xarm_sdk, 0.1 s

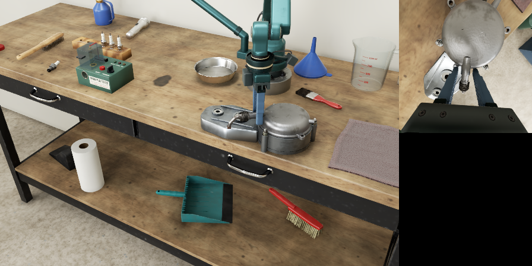R 303 98 79, 0 2 -100, 81 59 2, 35. Camera 1181 468 694, -69 -44 -58, -52 85 -3
arm.set_servo_cartesian([303.2, 97.7, 79.1, 179.1, -1.0, 125.8])
arm.set_gripper_position(375)

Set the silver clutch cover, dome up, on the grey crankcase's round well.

arm.set_servo_cartesian([303.2, 97.7, 83.6, 179.1, -1.1, 125.8])
